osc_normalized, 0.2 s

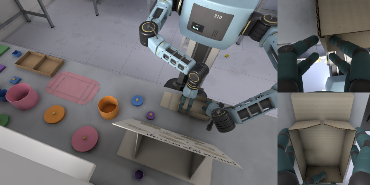R 417 88 45, 0 0 -100, -97 -25 0, 109, tips 19 -65 131, 19 60 132, -19 59 132, -19 -66 131. L 380 218 51, -70 -17 -69, 15 -98 10, 18, tips 19 17 131, 19 -17 131, -19 -17 131, -19 18 131. Base. Camera 930 138 781, -46 -32 -82, -56 83 -1

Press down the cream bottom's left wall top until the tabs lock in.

[0.000, 0.000, 0.000, 0.000, 0.000, 0.000, -0.69, 0.000, 0.000, 0.000, 0.000, 0.000, 0.000, 0.000, 0.000, 0.000, 0.000, 0.000, 0.000, -0.001, 0.004, -0.002, 0.000, 0.000, 0.000, 0.82, 0.000, -0.020, 0.000, 0.000, 0.023, 0.000, 0.000, 0.023, 0.000, 0.000, -0.018, 0.000, 0.000, 0.000, 0.000]
